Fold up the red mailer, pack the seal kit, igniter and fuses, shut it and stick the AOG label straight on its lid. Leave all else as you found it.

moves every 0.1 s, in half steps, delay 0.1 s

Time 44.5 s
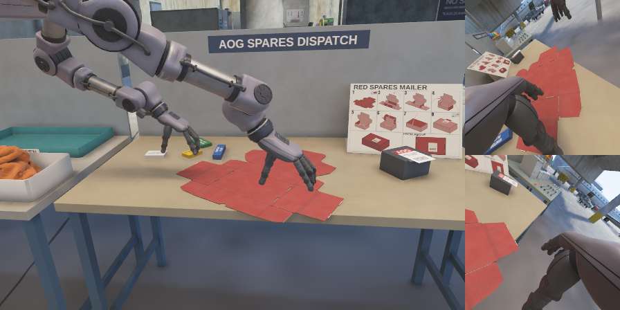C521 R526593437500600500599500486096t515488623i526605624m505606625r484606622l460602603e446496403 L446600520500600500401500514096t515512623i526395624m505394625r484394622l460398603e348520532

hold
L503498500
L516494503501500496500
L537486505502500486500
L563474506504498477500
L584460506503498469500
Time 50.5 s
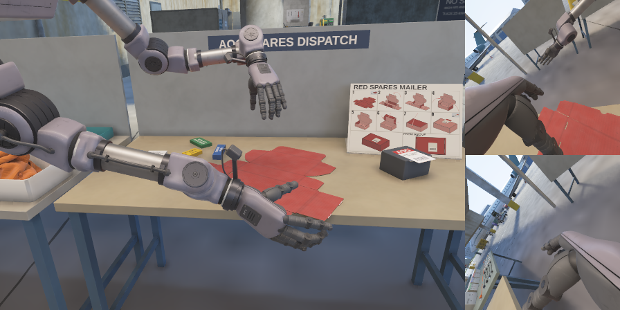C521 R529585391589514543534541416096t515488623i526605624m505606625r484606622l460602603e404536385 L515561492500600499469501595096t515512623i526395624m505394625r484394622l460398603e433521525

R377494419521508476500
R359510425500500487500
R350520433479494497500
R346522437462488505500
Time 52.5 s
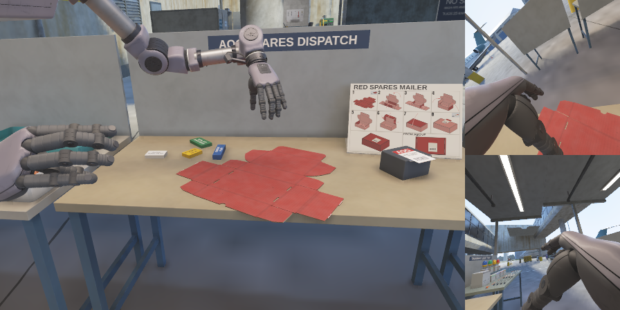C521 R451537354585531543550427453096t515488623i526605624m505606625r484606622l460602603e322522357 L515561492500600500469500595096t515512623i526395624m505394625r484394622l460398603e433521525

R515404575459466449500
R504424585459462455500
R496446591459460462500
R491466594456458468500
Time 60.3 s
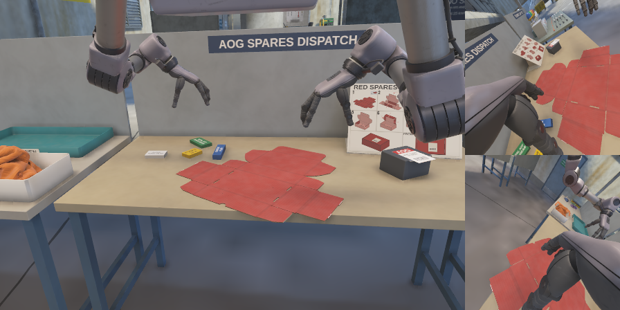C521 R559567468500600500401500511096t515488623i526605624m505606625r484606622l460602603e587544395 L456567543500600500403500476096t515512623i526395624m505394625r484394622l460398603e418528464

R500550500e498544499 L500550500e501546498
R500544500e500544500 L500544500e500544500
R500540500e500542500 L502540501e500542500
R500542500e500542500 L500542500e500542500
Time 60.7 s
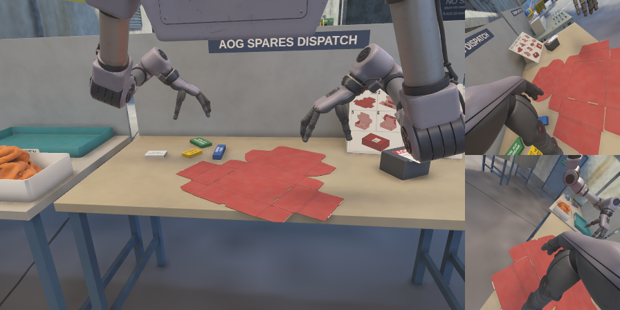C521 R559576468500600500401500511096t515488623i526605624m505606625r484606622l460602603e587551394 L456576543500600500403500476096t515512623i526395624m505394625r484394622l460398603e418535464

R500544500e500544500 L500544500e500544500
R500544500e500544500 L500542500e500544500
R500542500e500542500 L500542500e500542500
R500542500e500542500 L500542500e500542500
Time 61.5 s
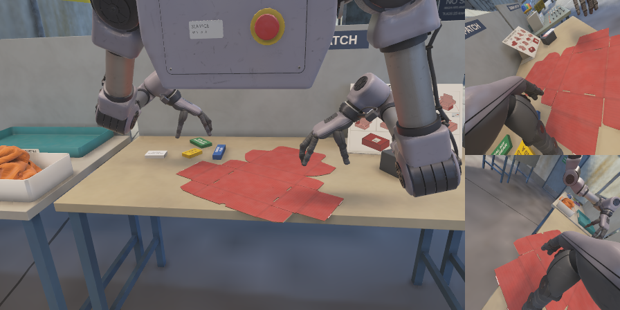C521 R559595468500600500401500511096t515488623i526605624m505606625r484606622l460602603e587571394 L456595543500600500403500476096t515512623i526395624m505394625r484394622l460398603e418556464

R500540500e502542501 L500542500e500544500
R500534500e503542503 L500536500e499542502
R500522500e505534504 L500522500e497534500
R500512500 L500510500
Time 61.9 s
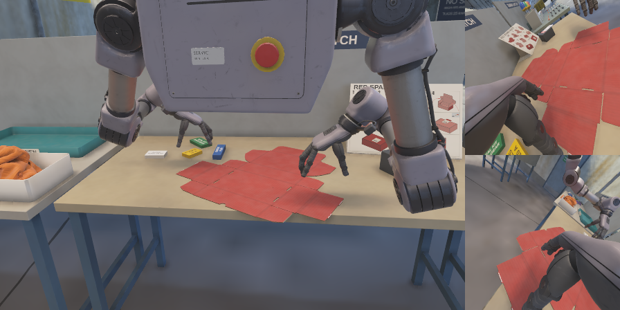C521 R559602468500600500401500511096t515488623i526605624m505606625r484606622l460602603e587578394 L456603543500600500403500476096t515512623i526395624m505394625r484394622l460398603e418562464

hold
hold
R500502500
hold
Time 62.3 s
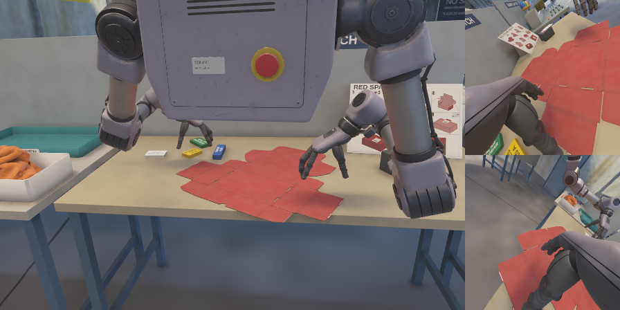C521 R559604468500600500401500511096t515488623i526605624m505606625r484606622l460602603e587580395 L456604543500600500403500476096t515512623i526395624m505394625r484394622l460398603e418564464

Rt500501500i500499500m500499500r500499500l500499501 Lt500499500i500501500m500501500r500501500l500501501
R500510500t500504501i500496501m500495500r500495500l501497502 L500510503t500496501i500504501m500505500r500505500l501503502
R499520502t500508501i499493501m500492500r501492500l501494503 L502520504t500492501i499507501m500508500r501508500l501506503
R499526502t500510501i499490501m500490500r501490500l502493504 L503526505t500490501i499510501m500510500r501510500l502507504
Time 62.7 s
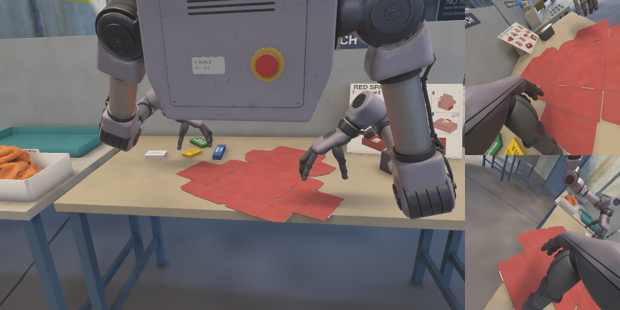C521 R559606468500600500401500511095t515492624i525601625m505602625r484601622l461599605e587580394 L456606543500600500403500476094t515508624i525399625m505398625r484398622l461401605e419565464

R500528503t500511500i499489500m500489500r501490500l502492504 L503528505500502500500t500489500i499511500m500511500r501510500l502508504
R502528501500502500500t500511500i499490500m500489500r501489500l502492503 L502526504t500489500i499510500m500511500r501511500l502508503
R500526500t500511500i499490500m500489500r501489500l502491502 L502526501t500489500i499510500m500511500r501511500l502509502
R498526499t500511500i499490500m500489500r501489500l502491501 L500526500t500489500i499510500m500511500r501511500l502509501
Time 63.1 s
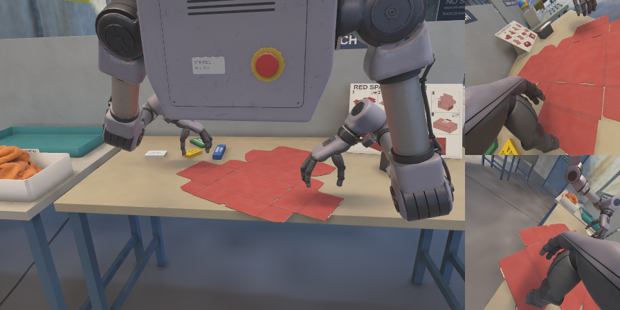C521 R559611468500600500401500512070t515504624i524589626m505590625r485590622l463588609e585581393 L457610544500600500403500477070t515496624i524411626m505410625r485410622l463412609e420565465

R498526499t500506500i499490500m500490500r501494500l502492499 L500528500t500494500i499510500m500510500r501510500l502508499
R500528500t500504500i500496500m500495500r500495500 L500528500t500496500i500504500m500505500r500505500
R500528500t500503500i500497500m500496500r500496500 L500528500t500497500i500503500m500504500r500503500
R500526500t500504500l499503499 L500528500t500496500l499497499
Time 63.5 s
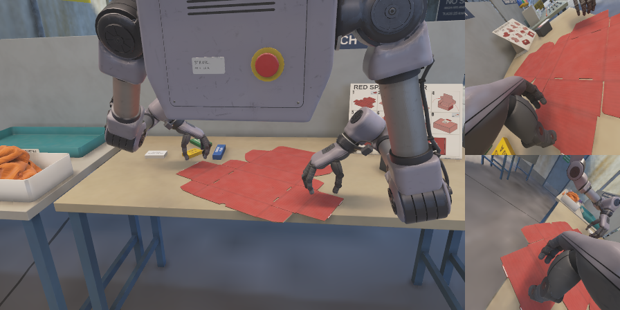C521 R559617468500600500401500512052t515513624i523579626m505579625r486580622l465578609e583581392 L457617544500600500403500477051t515487624i523421626m505421625r486421622l465422609e422566465

R500526500t500504500i500496500l500501500 L500526500t500496500i500504500l500499500
R500526500t499500500i500499500 L500526500t499500500i500501500
R500528500t500501500 L500526500t500499500
R500524500 L500524500
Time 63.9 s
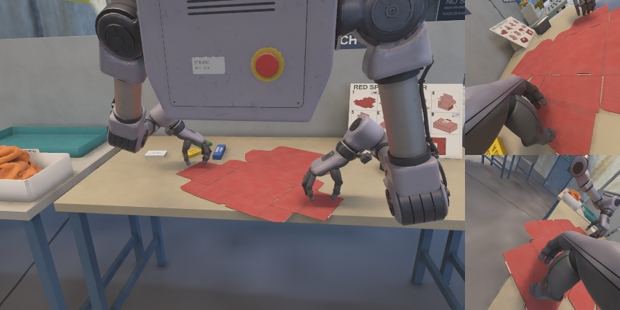C521 R559622468500600500401500512047t515515624i523577626m505578625r486578622l465579609e582582391 L457622544500600500403500477047t515485624i523423626m505423625r486421622l465421609e423566465

R500522500 L500522500
R500518500 L500520500
R500516500 L500516500
R500512500 L500510500
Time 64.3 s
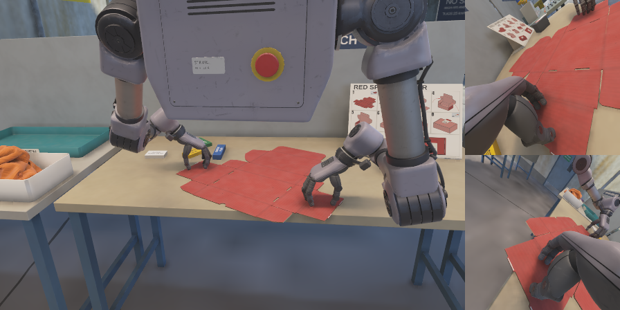C521 R559626468500600500401500512046t515516624i523577626m505577625r486578622l465579609e581582391 L457626544500600500403500477046t515484624i523423626m505423625r486421622l465421609e424566465

R501512498 L500512500m500499500
Rm500501500 Lt499500500
Rt499500500 Li500499500
Ri500501500 Lt498499500
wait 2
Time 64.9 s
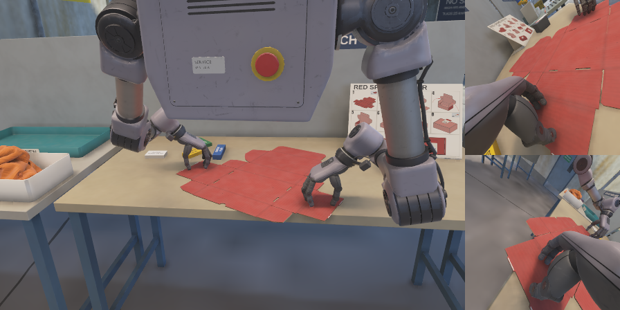C521 R559626468500600500401500512047t515516624i523577625m505578625r486578622l465579609e581582391 L457626545500600500403500477047t516485624i523423625m505423625r486421622l465421609e425566466

R501508498 Lt497498500m500499501
R504506501 L498510496i500498500
R524506518500492500500 L499510483500492500500m500498501
R548506536500482500500 L502510467500482500500
R565506547500476500500t498498501 L508510457500478500500
R568506547501476498500t497497501 L512510452498478499500
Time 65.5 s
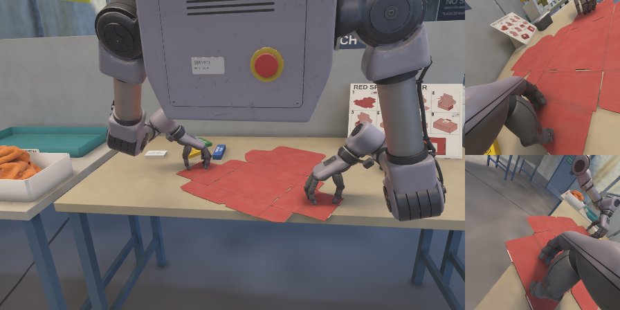C521 R563626472499600500400499506045t516518624i523579625m505578625r486578622l465579609e584581396 L457626543500600500404500471047t513483624i523421625m505422625r486421622l465421609e423569461

R565506550501476498500t497495501 L512510452497476500500t502500500i500501500
R562506553500476500500t496492501i500499500 L512510452497476500500
R561506557498476499500t499497500i500496500 L516510450498476499500t503501500m500500501
R560506556500478497500t501500500 L519508453498476499500t503501500
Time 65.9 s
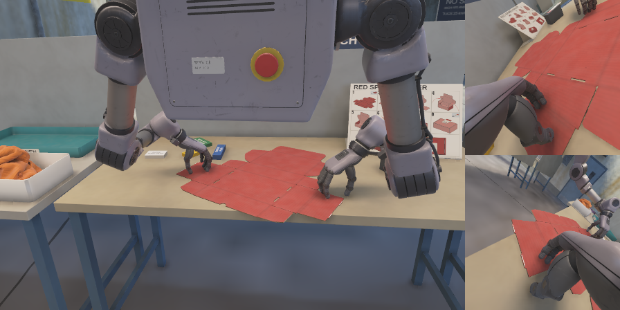C521 R577626484498600500401498486050t513515625i524581625m505579625r486578622l465579609e590575417 L460626533500600501411500454046t513483624i523422625m505421625r486421622l465421609e418574446

R557506559501476496500i500495500m500499501 L522508453497476500500t503501501m500501500
R556506558501476496500 L523508454497476500500t503501501
R544506548501482496500i499494500 L520508462497482500500
R529506530501488496500m500498500 L513510472498488499500
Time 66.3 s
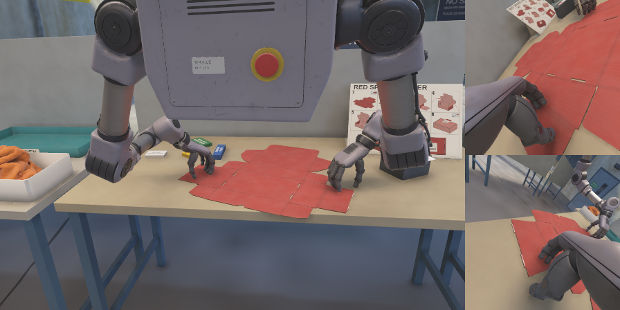C521 R587626495499600499404498472049t515515625i523580626m505579625r486578622l465579609e593569431 L463626526500600501419500441047t514484624i523422625m505422625r486421622l465421609e417576439

R514506512i500496499m500498500 L507510482
R506506502 L502508488
R504502498m500498500 L502504491t503502500
R504494498i500501500 L501498493
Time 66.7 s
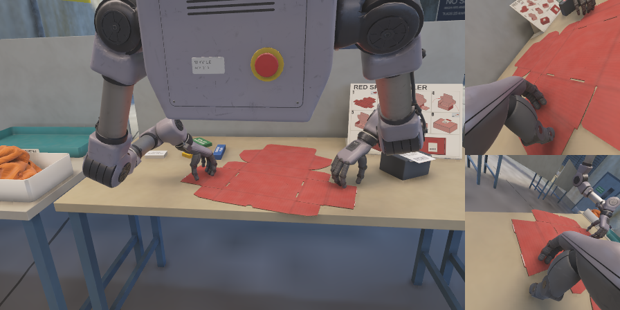C521 R590626499499600500406499467046t515515625i523575625m505579625r486578622l465579609e594564437 L465626523500600500423500437046t514483625i523422625m505422625r486421622l465421609e417577436

R504478498i500503501 L500478494t503502500
R503460500500500500500 L500460497t500501500
R499462502i500502500m500501500 L499462502t498500500
R499476502i500501500 L500476503
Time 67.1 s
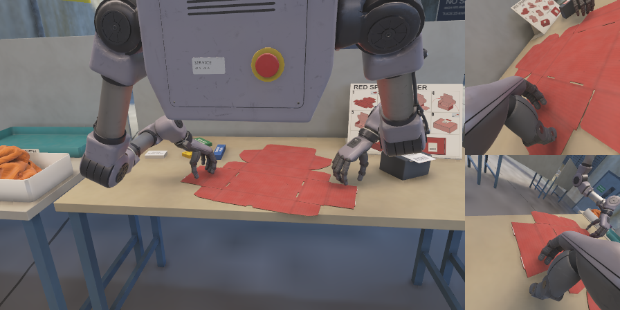C521 R591621499500600500406500467046t515515625i523577626m505577625r486578622l465579609e594565436 L465621522500600500423500437048t517485625i523422625m505422625r486421622l465421609e415576436

R500490500 L500490500
hold
R500500500 Lt500499500
hold
